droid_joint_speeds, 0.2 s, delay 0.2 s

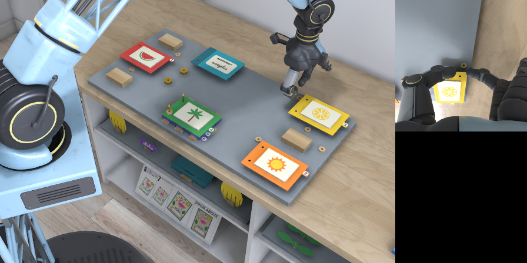R joints -22 47 -14 93 17 40 -34, 774 160 62, 2 2 -100, 84 55 3, 21, tips 0 -23 158, 30 125 156, 0 21 160, -30 123 158. Torso joints 510. Camera 184 -741 973, 21 66 -72, 95 -31 0

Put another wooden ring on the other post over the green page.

[0.03, 0.06, 0.03, 0.01, 0.04, -0.09, 0.03, 0.87, 0.000, 0.000, 0.000, 0.000, 0.000, 0.000, 0.000, 0.000, 0.000, 0.000, 0.000, 0.000, 0.000]
